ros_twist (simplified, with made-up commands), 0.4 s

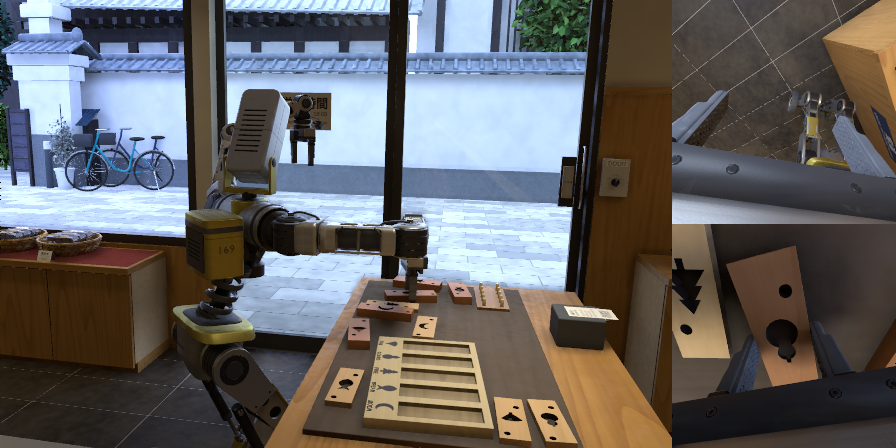R 457 -223 876, 0 0 -100, 50 86 0, 51. L 432 377 1220, 0 0 -100, 0 -100 0, 110. Base. Camera -669 -1504 1403, 55 82 -19, 83 -55 2

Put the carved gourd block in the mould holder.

right_twist: {linear: {x: -0.023, y: -0.034, z: 0.132}, angular: {x: -0.02, y: 0.01, z: 0.00}}
right_gripper: {position: 0.041}
left_twist: {linear: {x: 0.000, y: 0.000, z: 0.000}, angular: {x: 0.00, y: 0.00, z: 0.00}}
left_gripper: {position: 0.110}
cmd_vel: {linear: {x: 0.000, y: 0.000}, angular: {z: 0.000}}
